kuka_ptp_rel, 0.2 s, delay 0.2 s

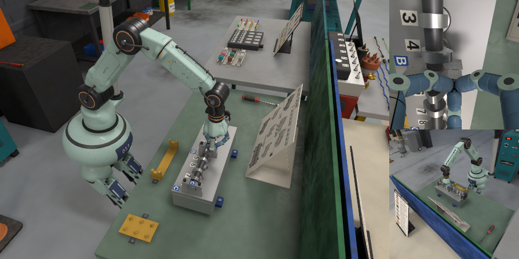R joints 3 27 90 0 55 23, 522 -27 175, 0 0 -100, 90 -44 0, 5, tips 0 -10 132, 9 5 132, -9 6 132. Torso joints 266. Base. Camera 714 -770 945, -26 70 -66, 94 33 -2

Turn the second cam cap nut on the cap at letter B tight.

PTP_REL {A1 0.11, A2 -0.15, A3 0.25, A4 0.15, A5 -0.06, A6 25.61}
GRIP(0.0)
